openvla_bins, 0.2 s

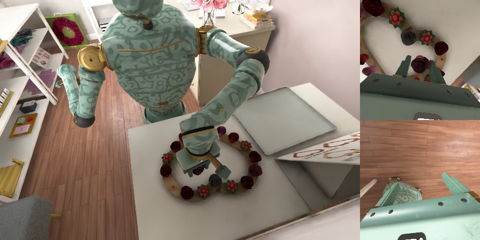R -613 -152 1084, -3 51 86, -51 -75 42, 110. L 57 155 534, 7 63 78, -90 38 -22, 46. Base. Camera 1398, -6 -64 -77

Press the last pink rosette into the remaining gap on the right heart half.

128 128 128 128 128 128 255 93 140 122 127 124 123 80 128 128 128
